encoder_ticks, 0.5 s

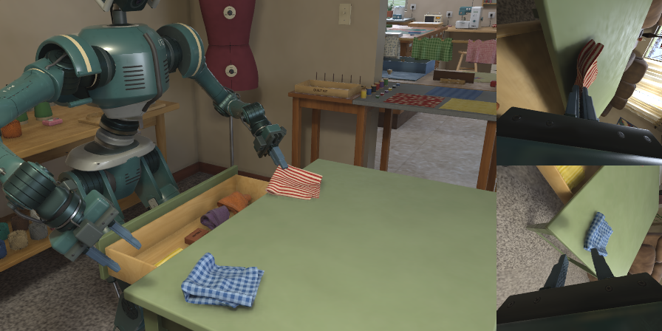R joints 58 72 -62 63 121 -73 8, 502 -480 911, 30 55 -78, 35 69 63, 43. L joints -1 47 -23 126 -154 51 112, 449 202 848, 71 -31 -63, 58 -24 78, 4. Torso joints 389. Base. Camera 1108 -981 1362, -52 78 -35, 84 55 -2
2706,2866,1341,2764,3430,1213,2142,43,2038,2582,1791,3477,298,2623,3323,4,389,0,0,2048

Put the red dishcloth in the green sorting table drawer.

2706,2865,1341,2762,3430,1212,2142,43,2260,2565,1737,3470,443,2892,3324,0,389,0,0,2048
